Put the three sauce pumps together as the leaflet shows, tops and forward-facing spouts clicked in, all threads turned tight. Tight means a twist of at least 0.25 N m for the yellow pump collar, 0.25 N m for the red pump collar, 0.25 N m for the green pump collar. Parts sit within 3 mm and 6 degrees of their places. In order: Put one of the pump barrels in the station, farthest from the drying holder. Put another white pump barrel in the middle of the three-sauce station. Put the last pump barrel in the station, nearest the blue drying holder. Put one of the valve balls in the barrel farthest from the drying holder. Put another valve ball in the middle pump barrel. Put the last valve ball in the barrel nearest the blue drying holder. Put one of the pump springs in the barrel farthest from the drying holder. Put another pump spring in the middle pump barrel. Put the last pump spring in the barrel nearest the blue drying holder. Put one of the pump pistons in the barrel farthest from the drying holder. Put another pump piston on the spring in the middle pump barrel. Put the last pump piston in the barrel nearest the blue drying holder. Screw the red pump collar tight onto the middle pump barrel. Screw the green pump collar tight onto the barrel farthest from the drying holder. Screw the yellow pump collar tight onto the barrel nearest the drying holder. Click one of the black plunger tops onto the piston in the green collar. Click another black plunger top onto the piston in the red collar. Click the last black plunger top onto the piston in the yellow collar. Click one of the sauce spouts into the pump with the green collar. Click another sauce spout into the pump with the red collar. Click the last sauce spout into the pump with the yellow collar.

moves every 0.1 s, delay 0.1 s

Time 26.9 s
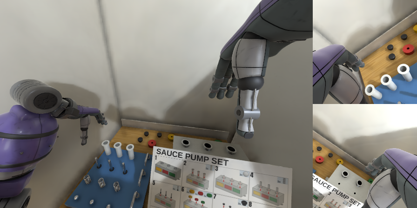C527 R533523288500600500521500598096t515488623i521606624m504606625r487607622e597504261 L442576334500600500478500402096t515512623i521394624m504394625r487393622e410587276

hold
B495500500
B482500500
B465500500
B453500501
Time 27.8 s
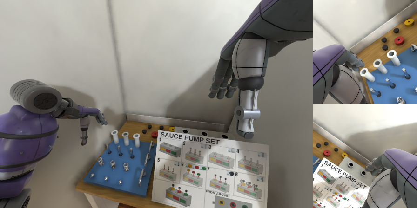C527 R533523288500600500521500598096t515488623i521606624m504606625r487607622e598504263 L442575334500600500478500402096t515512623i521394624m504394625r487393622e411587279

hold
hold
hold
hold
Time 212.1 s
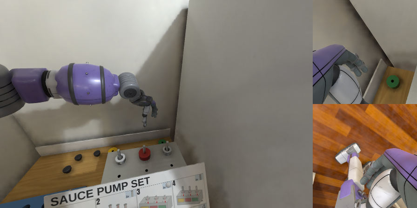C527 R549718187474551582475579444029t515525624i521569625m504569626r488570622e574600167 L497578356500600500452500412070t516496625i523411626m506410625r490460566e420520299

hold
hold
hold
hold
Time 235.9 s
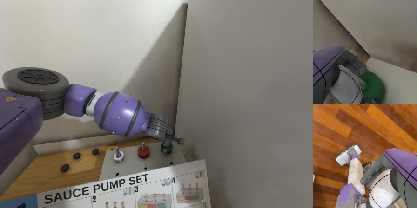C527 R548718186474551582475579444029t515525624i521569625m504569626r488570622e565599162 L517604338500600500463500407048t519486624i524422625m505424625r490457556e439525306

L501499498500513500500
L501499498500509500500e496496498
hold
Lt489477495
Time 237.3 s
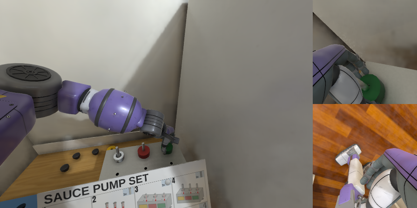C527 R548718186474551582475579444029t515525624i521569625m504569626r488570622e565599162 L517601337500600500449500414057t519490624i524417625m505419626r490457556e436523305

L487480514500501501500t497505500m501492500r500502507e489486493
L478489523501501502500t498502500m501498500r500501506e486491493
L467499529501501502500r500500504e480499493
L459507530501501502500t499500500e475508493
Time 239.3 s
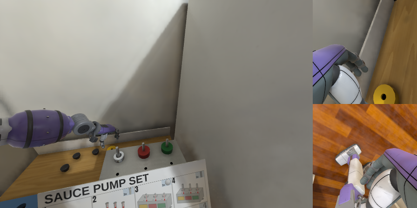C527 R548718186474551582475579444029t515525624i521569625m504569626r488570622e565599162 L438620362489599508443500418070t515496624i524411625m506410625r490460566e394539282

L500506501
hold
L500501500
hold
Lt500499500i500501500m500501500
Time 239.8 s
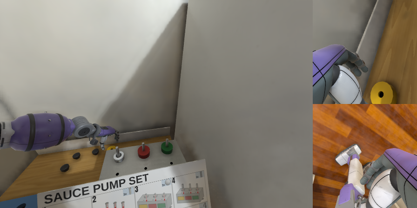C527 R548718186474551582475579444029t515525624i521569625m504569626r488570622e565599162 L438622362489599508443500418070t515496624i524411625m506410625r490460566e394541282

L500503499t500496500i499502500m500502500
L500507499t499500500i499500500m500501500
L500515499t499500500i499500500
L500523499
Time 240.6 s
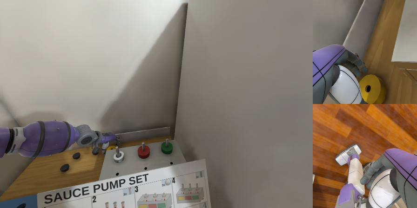C527 R548718186474551582475579444029t515525624i521569625m504569626r488570622e565599162 L438634361489599508443500418068t515495624i524412625m506411625r490460566e397546284

L500506500
hold
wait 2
Lt500497500i500504500m500504500
Lt500496500i500505500m500505500
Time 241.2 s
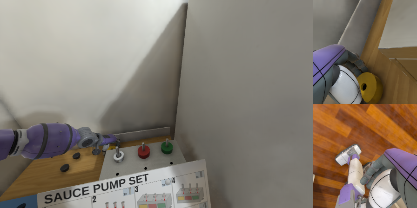C527 R548718186474551582475579444029t515525624i521569625m504569626r488570622e565599162 L438636361489599508443500418068t515495624i524412625m506411625r490460566e397547285

Lt500496500m500505500
Lt500496500i500505500m500505500
Lt500496500i500505500m500505500
Lt500496500i500505500m500505500
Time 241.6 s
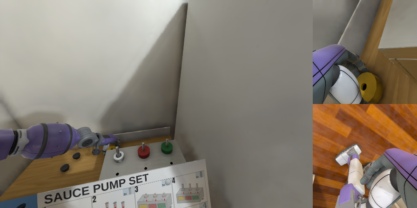C527 R548718186474551582475579444029t515525624i521569625m504569626r488570622e565599162 L438636361489599508443500418057t515490624i524418625m506418625r490460566e397547285

Lt500496500i500505500m500505500
Lt500501500i500505500m500505500
Lt500498500i499501500m500501500
Lt501490499i499503499m500502499r500500499
Lt501482498i499505499m500504498r500500497
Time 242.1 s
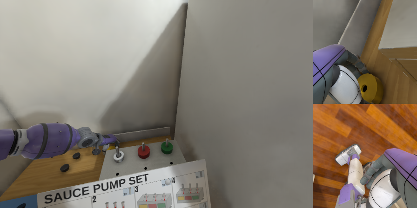C527 R548718186474551582475579444029t515525624i521569625m504569626r488570622e565599162 L438636361489599508443500418052t515490625i524423626m506423625r490460566e397547285

Lt501481498i499508499m500507498
L500498500t501482498i499510499m500509498r500500497
L500493500i499511499r500500497
L500485500m500510498
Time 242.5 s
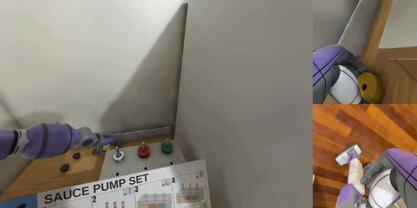C527 R548718186474551582475579444029t515525624i521569625m504569626r488570622e565599162 L438636361488599508443500418049t515486624i524422625m506422625r490460563e397547285

L501472501500499500500t501482497r500500497
L502461501500498500500e492483492
L505451502500496500500m500508498r500499497e492481491
L507446502499494500500e493482491
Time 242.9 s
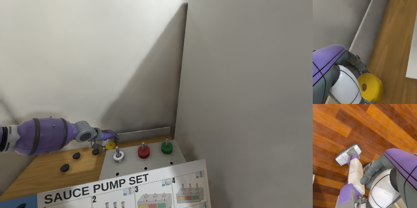C527 R548718186474550582475579444029t515525624i521569625m504569626r488570622e565599161 L438626361488599508444500417049t515487624i524423626m506423625r490460559e395543282

L510445503499490500500e496483494
L512448503499487500500i499509498r500499499e500483499
L514454502500486500500e504485504
L516459500500485500500
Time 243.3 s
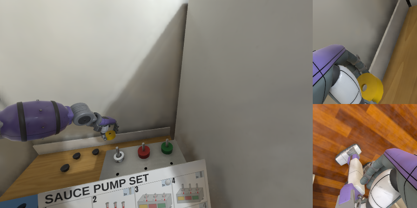C527 R548718186474550582475579444029t515525624i521569625m504569626r488570622e565599162 L442604362488599506456500410049t515487624i524423625m506423625r490459557e393536280

L517464498500483500500i499509499r500499499
L516470496500482501500
L516473494500481501500
L516476491500481500500
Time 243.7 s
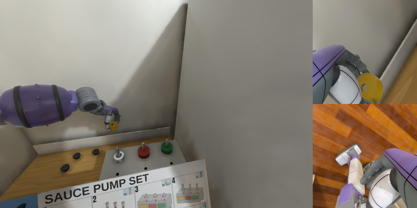C527 R548718186474551582475579444029t515525624i521569625m504569626r488570622e565599162 L448588361487599503478500402049t515487624i524422625m506423625r490457556e396531283

L515479488499480500500e513484510
L514482485499481500500
L514484482500481500500
L513487480500481500500
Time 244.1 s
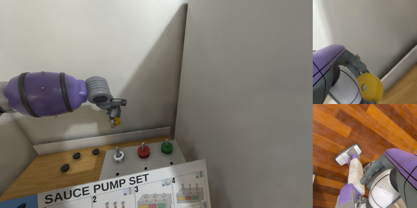C527 R548718186474551582475579444029t515525624i521569625m504569626r488570622e565599162 L454579356486599499506500400049t515487624i524422625m506423625r490457556e401525287

L512489477499481501500
L511490474499481501500
L511490471500481500500
L509491470500481500500e514487506
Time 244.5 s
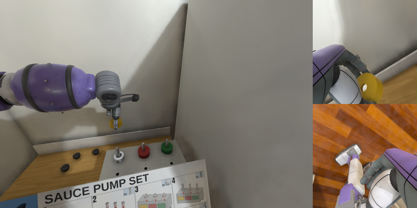C527 R548718186474551582475579444029t515525624i521569625m504569626r488570622e565599162 L459574346487599496533500406049t515487624i524422625m506423625r490457556e406521290

L508492470499482500500
L507493471499484500500
L506495475499488500500
L504496480499491500500e509489501
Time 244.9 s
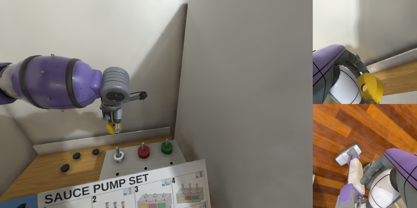C527 R548718186474551582475579444029t515525624i521569625m504569626r488570622e565599162 L462570334489599493556501417049t515487624i524422625m506423625r490457556e410517292

L503498486498493500500e506487499
L502498492499496500500e505490499
L501499496t500482498
hold
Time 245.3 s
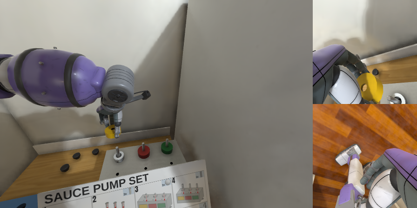C527 R548718186474551582475579444029t515525624i521569625m504569626r488570622e565599162 L464569328489599491565500424049t515487624i524422625m506423625r490457556e413512292

hold
hold
L500504500
L500510500
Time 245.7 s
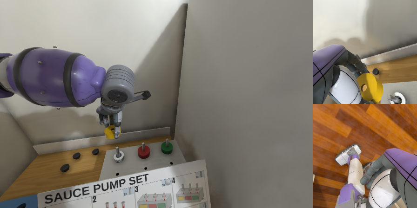C527 R548718186474551582475579444029t515525624i521569625m504569626r488570622e565599162 L464569327489599491565500424049t514487625i524423625m506423625r490457556e413512292

L499519500
L499527501
L500532500
L500533500e505512507
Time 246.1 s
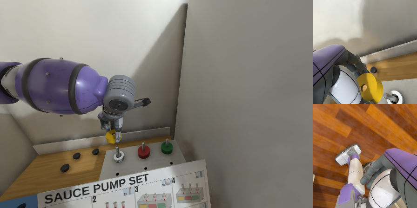C527 R548718186474551582475579444029t515525624i521569625m504569626r488570622e565599162 L463576327489599491565500424049t514487625i524423625m506423625r490457556e413516293

L500528500
L500522500
L500516500
L500509500
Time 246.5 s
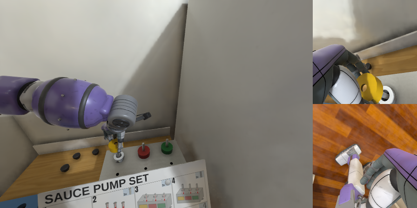C527 R548718186474551582475579444029t515525624i521569625m504569626r488570622e565599162 L463588327489599491565500424049t514487625i524423625m506423625r490457556e414521296

L500504500
hold
hold
L500500500
L500502500500499500500
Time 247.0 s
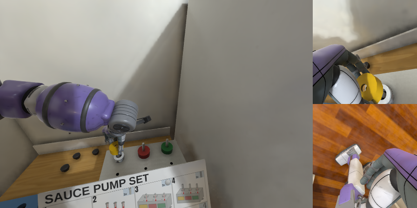C527 R548718186474551582475579444029t515525624i521569625m504569626r488570622e565599162 L463591327489599491565500424049t514487625i524423625m506423625r490457556e414522296

L500504500
L500504500
L500504500
L500504500
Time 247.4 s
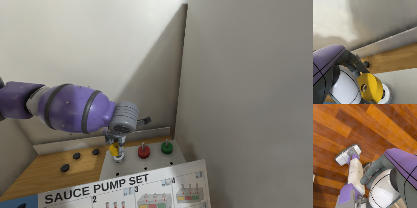C527 R548718186474551582475579444029t515525624i521569625m504569626r488570622e565599162 L463592327489599491565500424049t514487625i524423625m506423625r490457556e415523297

L500505500
L500505500
L500504500
L500504500
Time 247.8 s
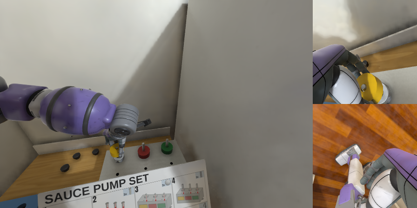C527 R548718186474551582475579444029t515525624i521569625m504569626r488570622e565599162 L463594327489599491565500424049t514487625i524423625m506423625r490457556e415524297

L500505500
L500505500
L500504500t502481497m500508499
L500504500
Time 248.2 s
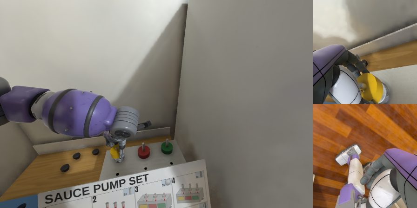C527 R548718186474551582475579444029t515525624i521569625m504569626r488570622e565599162 L463596327489599491565500424049t514487625i524423625m506423625r490457556e415525297

L499505500
L499505500
L500505500
L500505500
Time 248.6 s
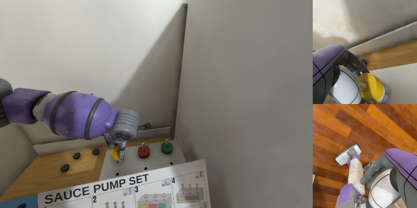C527 R548718186474551582475579444029t515525624i521569625m504569626r488570622e565599162 L463598327489599491565500424049t515486624i524422625m506422626r490457556e415526298

L500505500
L500505500
L500505500
L500505500e503500501
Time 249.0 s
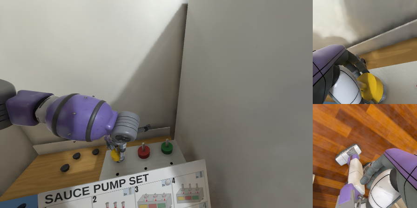C527 R548718186474551582475579444029t515525624i521569625m504569626r488570622e565599162 L463600328489599491565500424049t515486624i524422625m506422626r490457556e415527298

L500504500e503498501
L500504500
L500504500
hold
